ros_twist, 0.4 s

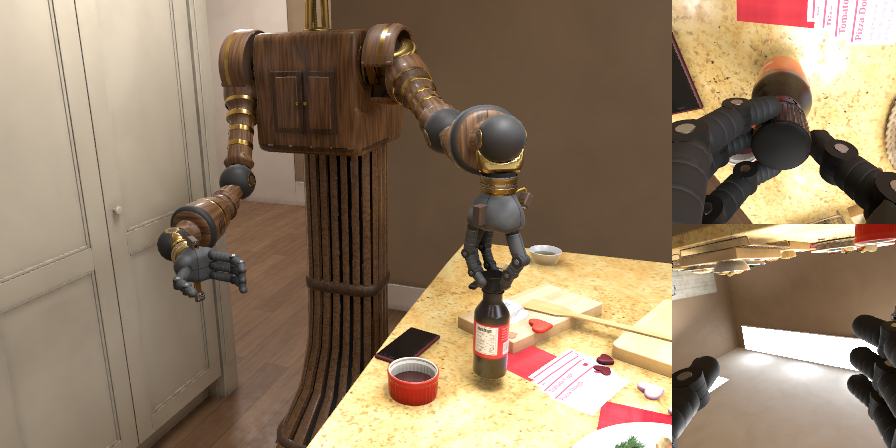R 704 78 144, 51 85 -10, -86 51 1, 89, tips 0 -54 145, 23 53 147, 0 53 147, -23 53 147. L 638 605 212, 0 0 -100, 47 88 0, 32, tips 0 24 145, 23 -11 146, 0 -26 146, -23 -7 146. Camera 1602 760 597, -87 -40 -29, -41 91 -3

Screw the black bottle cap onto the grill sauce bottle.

right_twist: {linear: {x: -0.001, y: -0.002, z: 0.000}, angular: {x: 0.00, y: 0.00, z: 0.00}}
right_gripper: {position: 0.089}
right_thumb: {thumb_x: 0.000, thumb_y: 0.000, thumb_z: 0.000}
right_index: {index_x: 0.000, index_y: 0.000, index_z: 0.000}
right_middle: {middle_x: 0.000, middle_y: 0.000, middle_z: 0.000}
right_ring: {ring_x: 0.000, ring_y: 0.000, ring_z: 0.000}
left_twist: {linear: {x: -0.010, y: 0.011, z: -0.029}, angular: {x: -0.02, y: -0.01, z: 0.03}}
left_gripper: {position: 0.017}
left_thumb: {thumb_x: 0.000, thumb_y: 0.000, thumb_z: 0.000}
left_index: {index_x: 0.000, index_y: 0.000, index_z: 0.000}
left_middle: {middle_x: 0.000, middle_y: 0.000, middle_z: 0.000}
left_ring: {ring_x: 0.000, ring_y: 0.000, ring_z: 0.000}
